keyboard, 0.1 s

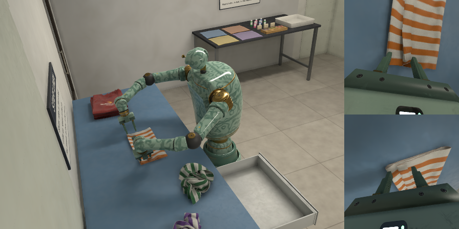R -393 1149 1740, 22 94 -25, 94 -13 32, 52. L -273 1152 1441, -4 86 52, 94 -14 31, 52. Base. Camera 1986, -5 51 86, 100 9 0

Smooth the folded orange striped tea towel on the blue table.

R> a2 s1 k1 j2 z18 L> a2 s1 k1 j2 z18
